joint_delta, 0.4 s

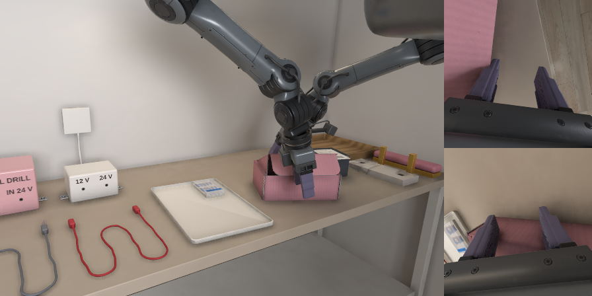R joints 66 15 -99 61 -41 -5 -41, 587 -15 55, 21 38 -90, -9 -91 -40, 61. L joints 80 23 -125 109 -35 -24 -117, 358 27 73, 12 -30 -95, -97 18 -18, 54. Torso joints 670. Base. Camera -339 464 380, 92 -29 -26, -29 -96 3

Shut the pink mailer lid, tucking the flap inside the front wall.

R497508498516513483499500 L549476550440401678549501 B500500500
